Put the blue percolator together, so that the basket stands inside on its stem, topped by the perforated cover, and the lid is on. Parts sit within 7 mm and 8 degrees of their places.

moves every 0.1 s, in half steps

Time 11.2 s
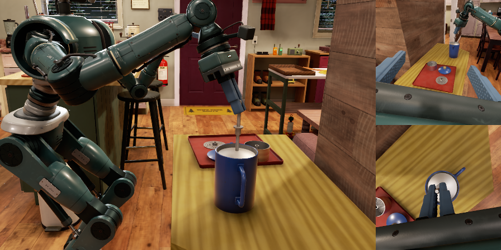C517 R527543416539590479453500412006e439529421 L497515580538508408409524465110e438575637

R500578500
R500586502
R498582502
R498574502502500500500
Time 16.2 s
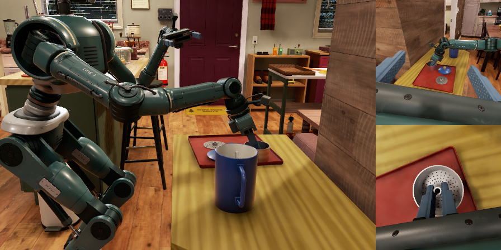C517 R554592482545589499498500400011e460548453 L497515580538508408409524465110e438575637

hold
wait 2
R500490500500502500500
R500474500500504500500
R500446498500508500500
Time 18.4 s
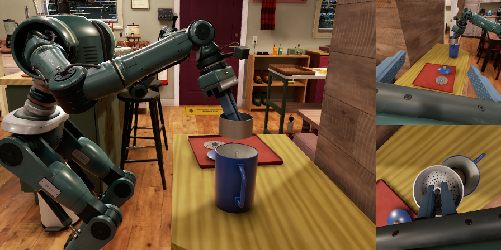C517 R527554427540589479454500411011e437534421 L497515580538508408409524465110e438575637

R491502485
hold
R500500500
hold
R503502492
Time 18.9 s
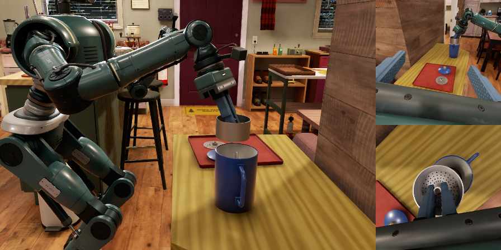C517 R525554425539589479453500412011e436534420 L497515580538508408409524465110e438575637

R503502478
R506504466
R508508462500500498500
R508514468
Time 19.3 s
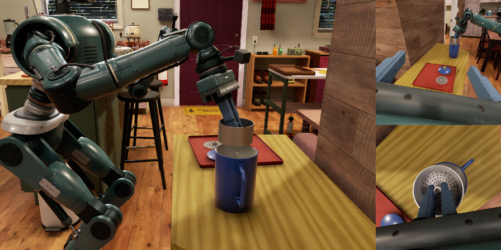C517 R527555419540589479453500412011e435533420 L497515580538508408409524465110e438575637

R503520480
R501522492
R500520496
R500518500
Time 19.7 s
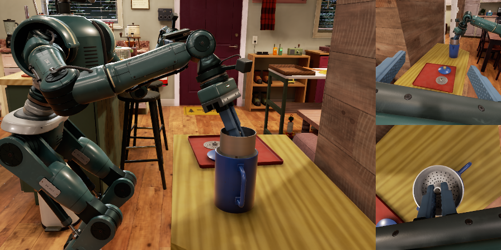C517 R527559416540589479453500412011e434534419 L497515580538508408409524465110e438575637

R500518500
R500514502
R500506500
hold
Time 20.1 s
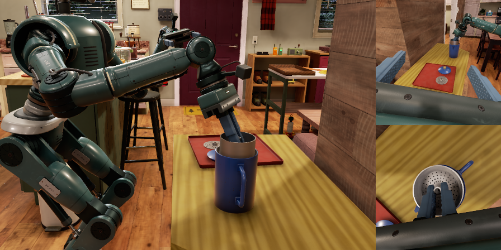C517 R527562416540589479453500412011e434535419 L497515580538508408409524465110e438575637

hold
R500516500
R500532502
R500544502
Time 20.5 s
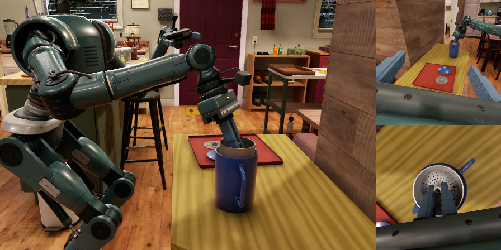C517 R527567417540589479453500412011e433536419 L497515580538508408409524465110e438575637

R500542500
R498534500
R500526500
R500520500
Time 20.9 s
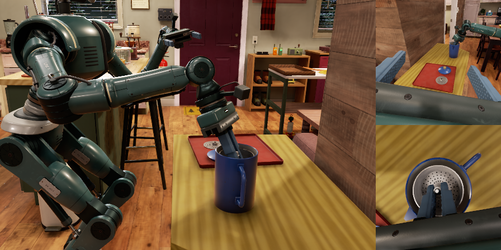C517 R527573417540589479453500412011e432539419 L497515580538508408409524465110e438575637

R500516500500500500513
R500510500
hold
hold
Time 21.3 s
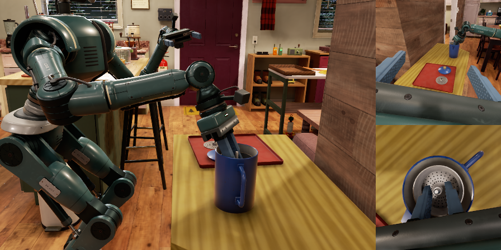C517 R527575417540589479453500412024e432539419 L497515580538508408409524465110e438575637

hold
hold
R500478500500496500500
R500452502500492500500
R500422502500488500500
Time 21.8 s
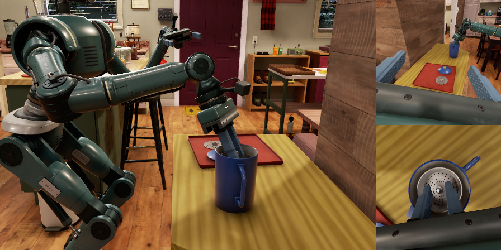C517 R527569417541589480456500410024e432538419 L497515580538508408409524465110e438575637

R499410510500484502514
R499422542500482502500
R497452580500480502500
R497482604500480502500
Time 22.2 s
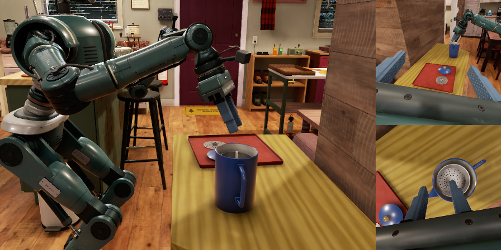C517 R527555428542590486469499405038e435534420 L497515580538508408409524465110e438575637

R497498612502482502500
R495512614502482502500
R495522614502482502500
R495532612502480502500
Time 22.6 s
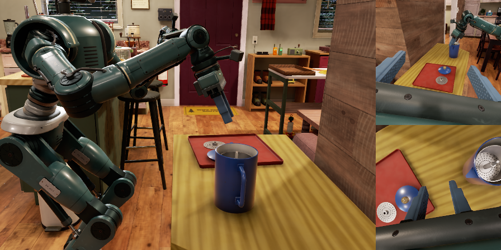C517 R526557448542590491479500402038e440537424 L497515580538508408409524465110e438575637

R495538610500480502500e528532532
R495544606500480502500
R495550604502482502500
R495550602502482502500
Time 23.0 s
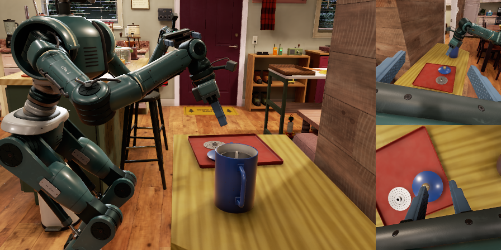C517 R525566470542591497493500400038e445543430 L497515580538508408409524465110e438575637

R493552602502480502500
R495550604502480500500
R495550604500482500500
R495550600500482502500
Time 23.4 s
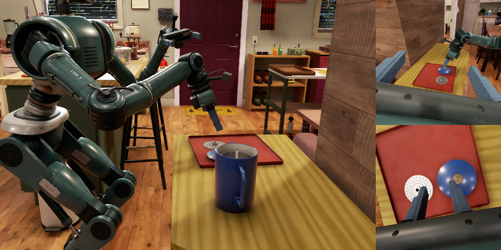C517 R524578495541591503508500400038e451549439 L497515580538508408409524465110e438575637

R496546590500482502500
R496534568502486500500
R497522550502492500500
R498512526500496500500
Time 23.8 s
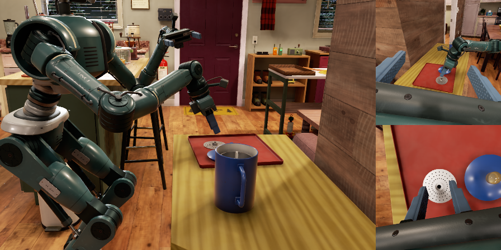C517 R523584508540591507517500401038e454553447 L497515580538508408410524465110e438575637

hold
hold
hold
hold
R502516498
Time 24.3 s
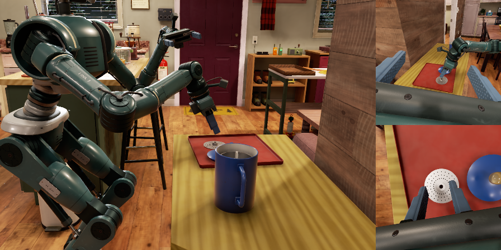C517 R524585508540591507517500402038e455553448 L497515580538508408409524465110e438575637

R504532498
R504544498
R504542498
R502534498
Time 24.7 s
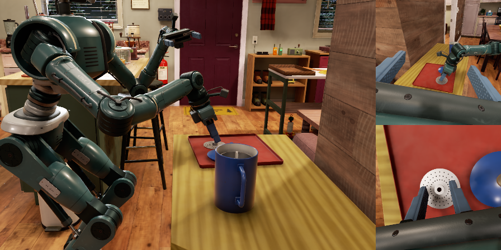C517 R524593508540591507517500401038e453556448 L497515580538508408409524465110e438575637

R500524500500502500500
R500512500
hold
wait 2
R500500500500500500462
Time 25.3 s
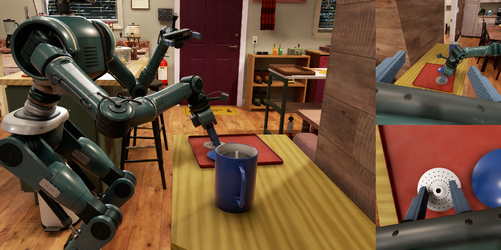C517 R524595508540591507516500401038e452557449 L497515580538508408409524465110e438575637

hold
hold
hold
hold
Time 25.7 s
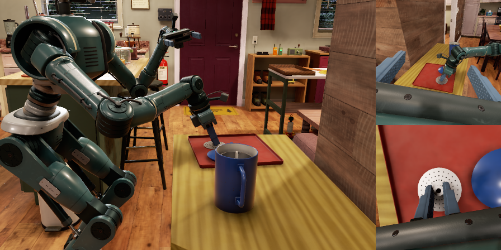C517 R524595508540591507516500401016e452557449 L497515580538508408409524465110e438575637

hold
R500490500
R500474500500504500500
R500450500500508500500
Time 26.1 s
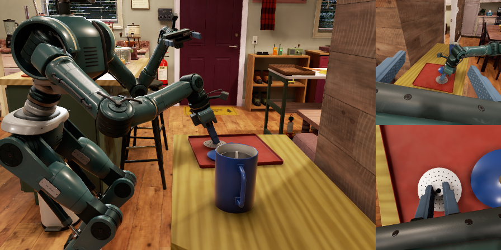C517 R524593508540591506515500401016e453556449 L497515580538508408409524465110e438575637

R502428500500512500500
R503412488500516500500
R502406470500518500500
R504416442498520500500
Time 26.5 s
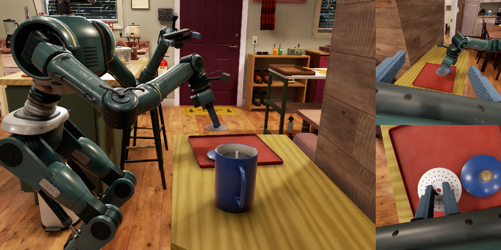C517 R525579506541591503507500400016e457550448 L497515580538508408409524465110e438575637

R505434420498520500500
R504456404500520500500
R505466396500520500500
R505470394500518500500
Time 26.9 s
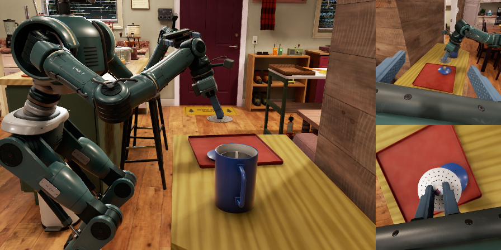C517 R525566487541591496491500400016e453544440 L497515580538508408409524465110e438575637

R505470392498520500500
R505470394500520500500
R505468394500520500500
R505472392498518500500
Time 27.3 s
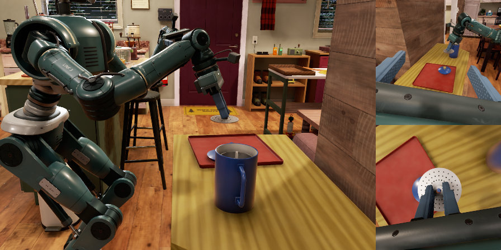C517 R526559464540591491477500403016e447540431 L497515580538508408409524465110e438575637

R503478392498518500500
R501486390498520500500
R499494392500520500500
R497502396500520500500
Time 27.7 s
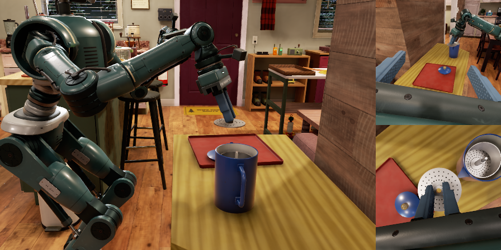C517 R526556442538591485464500407016e441536425 L497515580538508408409524465110e438575637

R495508399500518500500
R494508413498514500500
R496508436498510500500
R498504462498508500500
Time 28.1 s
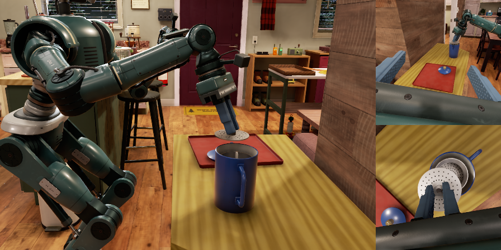C517 R525558424536591481454499411016e437535421 L497515580538508408409524465110e438575637

R499502484500504500500
hold
hold
hold
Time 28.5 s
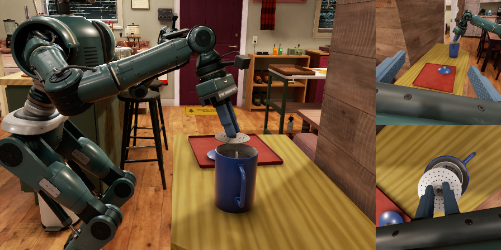C517 R525558422535591480453499412016e436535420 L497515580538508408409524465110e438575637

R507504484
R512510471
R512520471502498498500
R507526482502498498500
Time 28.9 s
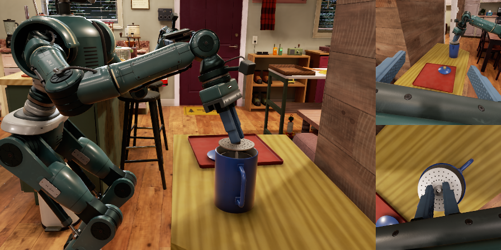C517 R527561417536591481453500412016e436535421 L497515580538508408409524465110e438575637

R503526492
R502520498
R500518500
R500518500
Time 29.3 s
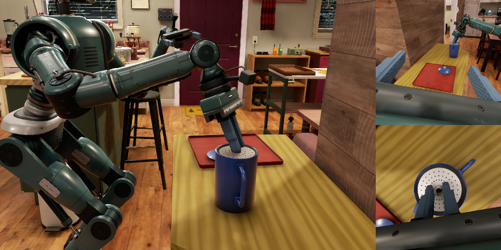C517 R527565417536591482453501412016e436536420 L497515580538508408409524465110e438575637

R500518500
R500516500
hold
hold
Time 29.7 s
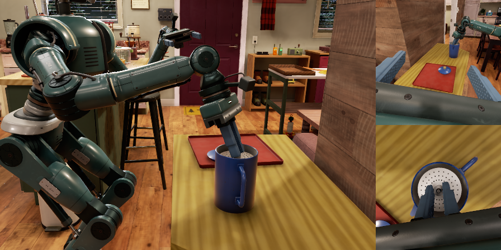C517 R527568417536591482453500412016e435537420 L497515580538508408409524465110e438575637

hold
R500500500500500500516
hold
hold
hold
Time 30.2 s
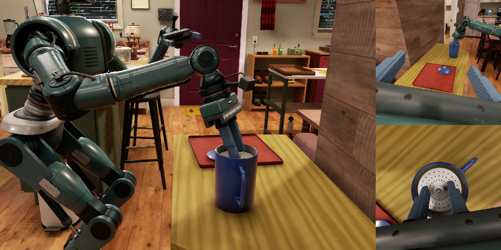C517 R527568417536591481453500412032e435537420 L497515580538508408409524465110e438575637

R500496500
R500476500500496500500
R500454506500492500500
R500438528500488500500
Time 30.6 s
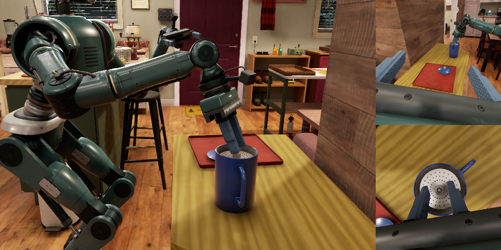C517 R527565417536591482455500411032e435536420 L497515580538508408409524465110e438575637

R500436558500484500514
R502460590500482500500
R501488610500482500500
R500508620500482500500e526522526
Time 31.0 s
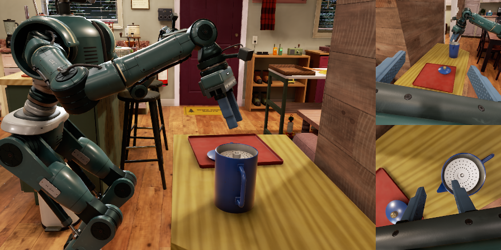C517 R527555433539591487467500406046e439534423 L497515580538508408409524465110e438575637

R498514618500482500500
R498524616502480500500
R499538612502480500500
R501554606500482500500
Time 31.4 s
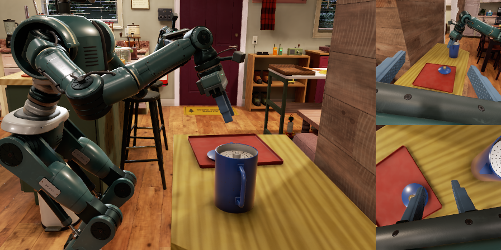C517 R527559457540591492480501402046e445540428 L497515580538508408410524465110e438575637

R500568598500482500500
R498574588502482500500
R499574578502482500500
R500560562500486500500
